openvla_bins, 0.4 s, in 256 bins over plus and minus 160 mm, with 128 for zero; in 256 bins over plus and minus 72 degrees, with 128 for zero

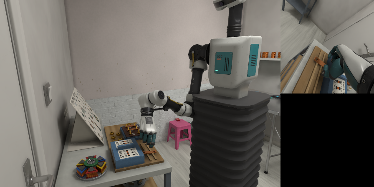R 39 249 845, -15 97 19, 18 22 -96, 16, tips 17 25 107, 17 69 108, 6 43 74, -10 40 66, -21 39 60. Base. Camera 493, -3 -97 -23

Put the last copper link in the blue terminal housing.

128 129 128 128 128 128 42 128 128 128 128 128 128 128 128 128 128 128 128 128 128 128 128 128 128
